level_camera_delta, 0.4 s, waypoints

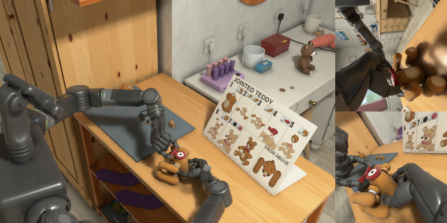R 57 987 937, -81 40 43, 46 -4 89, 28, tips 21 18 124, 15 77 126, 7 45 63, -10 43 55, -22 42 51. L 11 919 959, 69 62 -37, 46 2 89, 32, tips 15 -13 125, 15 -77 126, 7 -44 65, -10 -42 58, -22 -41 52. Base. Camera 1028, 0 61 80, 100 1 0

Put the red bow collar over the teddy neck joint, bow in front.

R500501500500500500485t500519496i501483497m500500500r500500500l500500500 L500500500500500500504t500503500i500496500m500500499r500499499l501500499 B500500500
